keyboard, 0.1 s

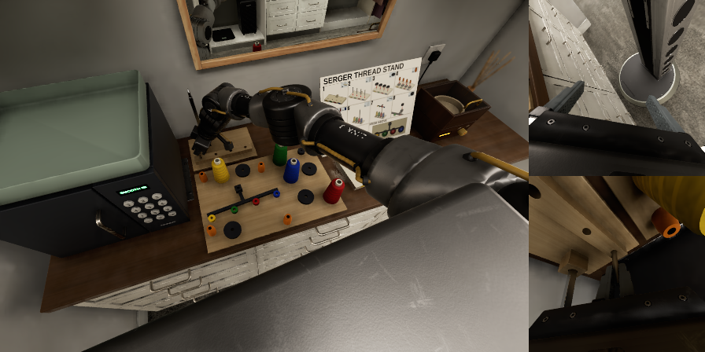R -251 647 532, -49 87 8, -17 0 -99, 9. L -214 710 -78, 65 75 17, -39 51 -77, 110. Base. Head -22 57. Camera 1620, 0 84 54, 100 0 0

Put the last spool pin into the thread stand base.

R> r5 x9
